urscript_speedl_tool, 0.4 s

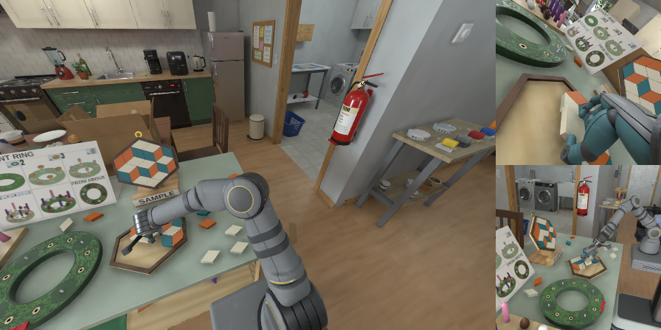R -377 604 317, -3 100 -2, -77 -1 64, 21, tips 14 16 91, 14 61 92, 6 37 54. Base. Camera 1449, 0 63 78, 100 0 0

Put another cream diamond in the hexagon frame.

speedl(in_tool([-0.001, 0.003, 0.033, -0.01, -0.02, 0.02]), a=5)
rq_move(237)
set_thumb([0.000, 0.000, 0.000])
set_index([0.000, 0.000, 0.000])
set_middle([0.000, 0.000, 0.000])
set_base([0.000, 0.000, 0.000])
